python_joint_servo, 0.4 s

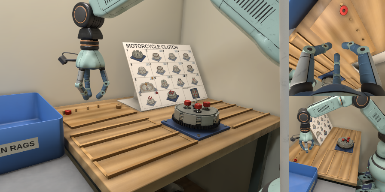R joints -33 33 72 -6 67 93, 482 312 86, -1 -1 -100, 53 -85 0, 30, tips 0 -23 146, 20 11 146, -20 12 146. Torso joints 166. Base. Camera -197 486 258, 85 -47 -24, -48 -88 4
arm.servo_j([-0.573, 0.571, 1.255, -0.112, 1.168, 1.621])
arm.gripper.move(0.030)
arm.move_thumb(0.000, -0.023, 0.146)
arm.move_index(0.020, 0.011, 0.146)
arm.move_middle(-0.020, 0.012, 0.146)
torso.move(0.166)
base.move(0.000, 0.000, 0.000)

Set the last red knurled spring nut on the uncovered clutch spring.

arm.servo_j([-0.606, 0.864, 0.757, -0.107, 1.367, 1.445])
